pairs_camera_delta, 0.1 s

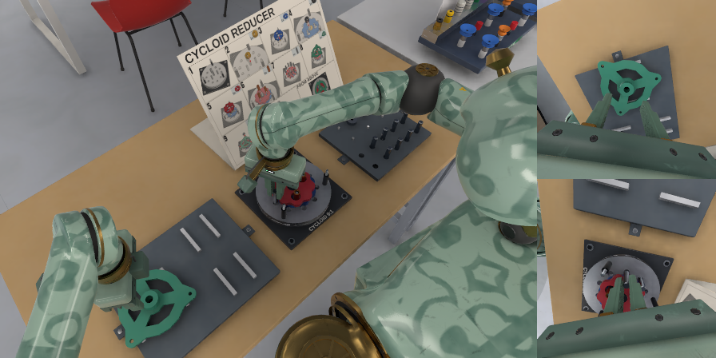R 15 27 791, 2 56 83, -92 -32 24, 11. L -233 192 644, 1 55 83, -20 -82 54, 50. Base. Camera 754, -2 -56 -83

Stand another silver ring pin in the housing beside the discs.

R: position x=+0 y=+7 z=+10 rotation rx=+0.1 ry=+0.0 rz=+0.0 grip=-3 | L: position x=+0 y=+0 z=+0 | base forward=+0 left=+0 turn_left=+0.0
